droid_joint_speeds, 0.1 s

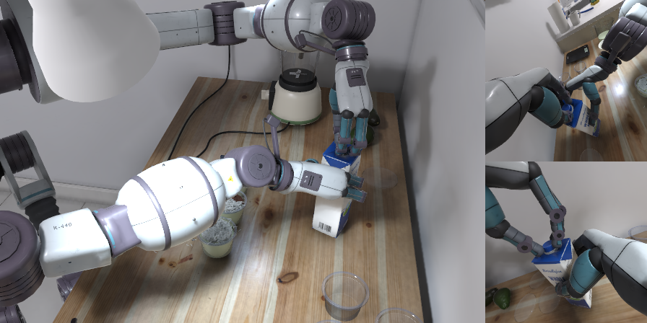R joints 103 -18 -90 74 37 -35 106, 545 639 150, -33 74 -58, 91 41 0, 61, tips 22 16 153, 29 97 155, 6 98 154. L joints -17 75 66 105 99 -74 -24, 540 644 244, 0 -1 -100, -91 42 0, 16, tips 22 -40 153, 34 -76 154, 9 -78 154. Torso joints 368. Camera 1114 0 815, -67 45 -60, 56 83 0

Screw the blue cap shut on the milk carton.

[0.00, 0.00, 0.00, 0.00, 0.00, 0.00, 0.00, 0.61, 0.000, 0.000, 0.000, 0.000, 0.000, 0.000, 0.000, 0.000, 0.000, 0.00, 0.00, 0.00, 0.00, 0.00, 0.00, 0.00, 0.87, 0.000, 0.032, 0.000, 0.001, -0.021, 0.000, 0.001, -0.022, 0.002, 0.000]
